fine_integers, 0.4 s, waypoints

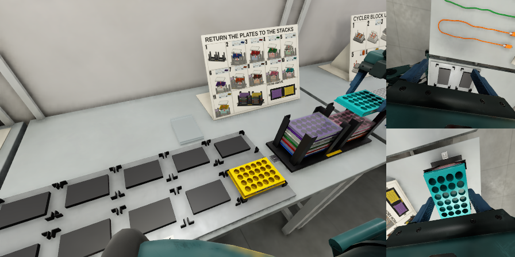R 374 -639 150, 0 0 -100, -100 -5 0, 80. L 290 436 164, -2 1 -100, 100 0 -2, 104. Base. Head -18 43. Camera 108 -26 444, 70 -23 -68, -31 -95 0
37383,-63884,15024,-22749,21649,28,7964,28993,43610,16359,-22028,-22125,59,10384,0,0,0,-3139,7495

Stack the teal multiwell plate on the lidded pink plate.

37362,-63959,12099,-22747,21653,42,6983,28992,43604,16361,-22028,-22124,58,10384,0,3,0,-3136,7495
